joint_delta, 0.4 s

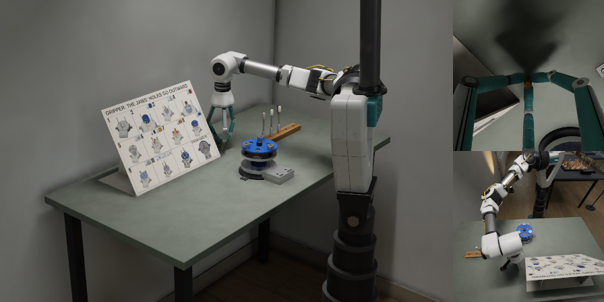R joints 56 60 -38 67 -114 97 -3, 580 -518 38, 0 0 -100, -100 2 0, 9, tips 0 -11 199, 8 5 199, -10 6 199. Torso joints 304. Base. Camera -204 1749 1043, 29 -87 -40, -95 -32 1

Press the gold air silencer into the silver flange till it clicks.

R527553524607544588618491t500508498i492495497m510494496 B500500500
